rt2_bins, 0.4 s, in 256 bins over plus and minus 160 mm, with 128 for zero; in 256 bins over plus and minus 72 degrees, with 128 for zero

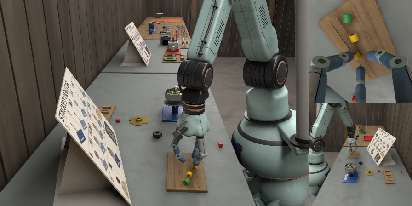R 234 279 50, 0 0 -100, 50 -87 0, 28, tips 0 -22 147, 19 11 147, -19 11 147. Base. Camera 306 1012 512, 5 -93 -37, -100 -5 0

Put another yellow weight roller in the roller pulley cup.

0 128 128 114 128 128 128 206 128 128 128 128 128 128 128 128 128 128 128 128
